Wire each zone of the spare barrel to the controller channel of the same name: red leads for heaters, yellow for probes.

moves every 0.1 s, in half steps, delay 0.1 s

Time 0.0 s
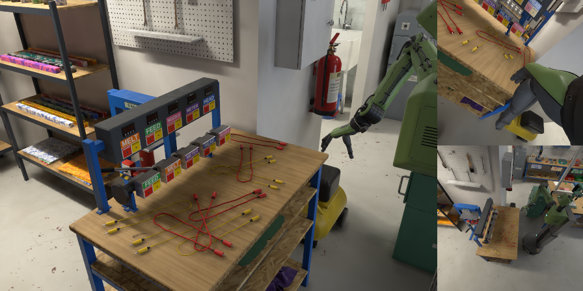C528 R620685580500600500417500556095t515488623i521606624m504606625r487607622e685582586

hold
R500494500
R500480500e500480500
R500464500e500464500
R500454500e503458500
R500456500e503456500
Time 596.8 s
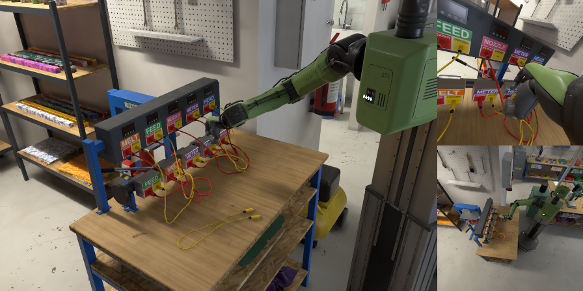C528 R489663572473595517462474589010t517529606i518565608m506543574r490541566e572616585

R542546479505452481500
R543548478504452482500
R544550476501452483500
R544550476499452482500
R545552474498452480500
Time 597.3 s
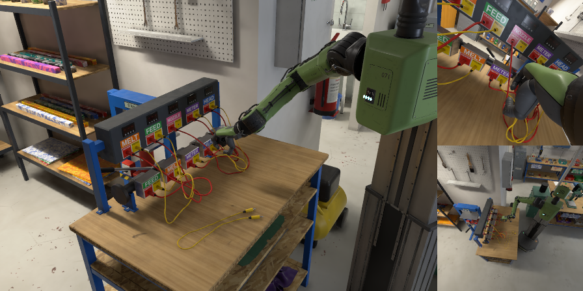C528 R501675566483598512424479562010t517529606i518565608m506543574r490541566e580607593

R547550476494452482500
R551548477492452484500
R554546479491452483500
R557544479488452483500
R558540482484454485500
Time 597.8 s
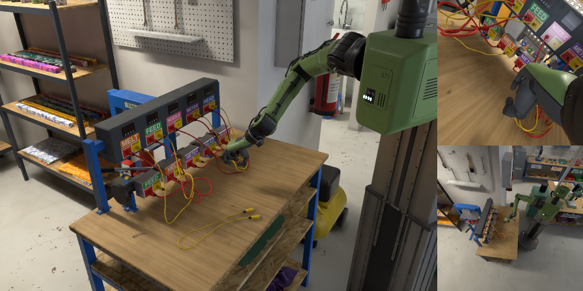C528 R514688560496600502403495523010t517529606i518565608m506543574r490541566e583599598

R561536484481456485500
R565532488478456486500
R567528492476460489500
R568522497473466489500
R572518503471472492500
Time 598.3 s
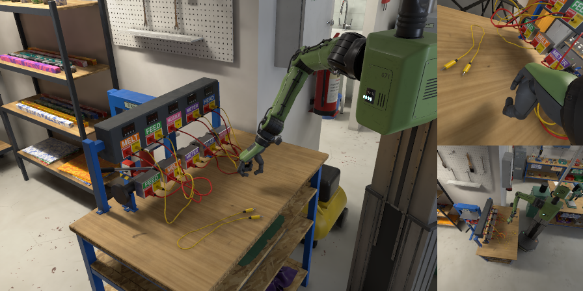C528 R531697556510599486402507482010t517529606i518565608m506543574r490541566e586593601

R574514509469476494500
R575510518468482495500
R576504526467488497500
R578502533467494500500
R583500540469498501500
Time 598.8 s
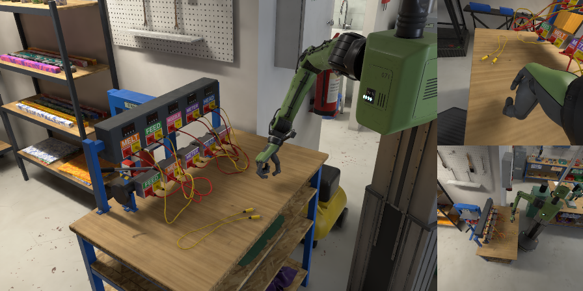C528 R551700559519591463408504462010t517529606i518565608m506543574r490541566e594593601

R589498549472502503500
R594496555475504506500
R596496562479506507500
R593494560485508506500
R560494537492504504500
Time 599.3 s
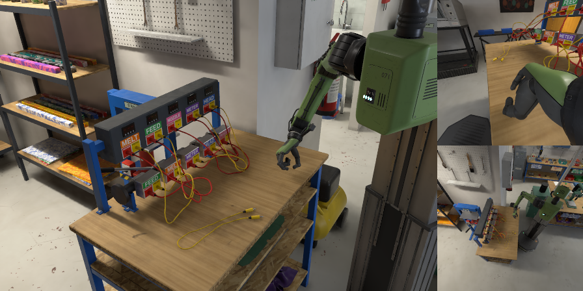C528 R574700572515580442407491464010t517529606i518565608m506543574r490541566e611599598

hold
R498498499500500500500
hold
R505500504
R540496526498504503500
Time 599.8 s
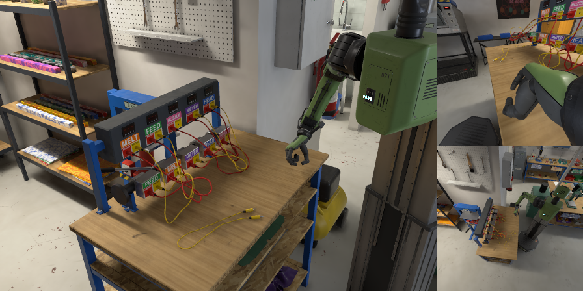C528 R581699577512578439406488467010t517529606i518565608m506543574r490541566e615600597

R577494548498506506500
R587492551499506507500
R572490538501504506500
R540492521
hold
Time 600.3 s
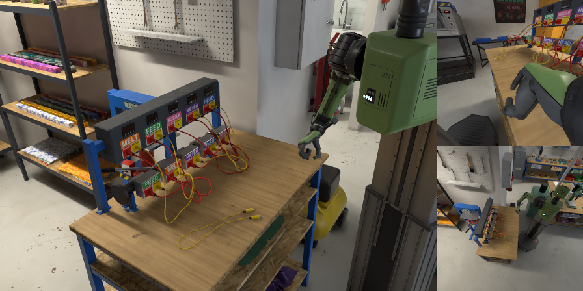C528 R597698587506578438406484471010t517529606i518565608m506543574r490541566e623603593

hold
hold
R500500500500500500500
B500500505
B500500513
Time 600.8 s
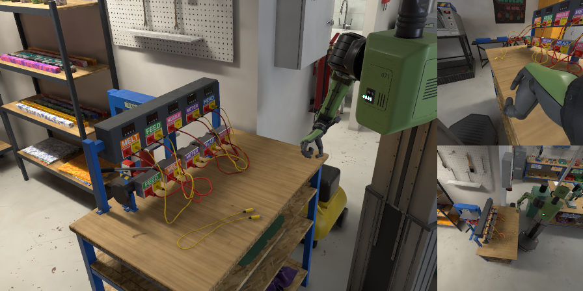C528 R599697587505578438406484471010t517529606i518565608m506543574r490541566e623603593

B500500524
B500500534
B500500543
R498500499 B500500551
B500500559
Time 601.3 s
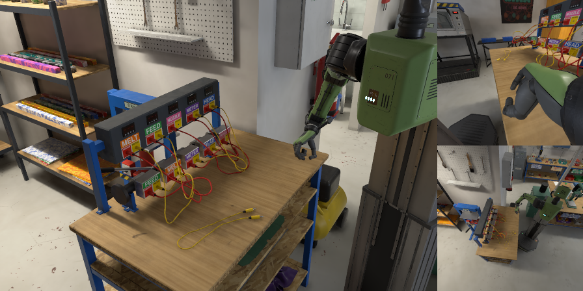C528 R590698584511578439409484462010t517529606i518565608m506543574r490541566e613604592

B500500566
B500500571
B500500576
B500500579
R500498497 B500500582
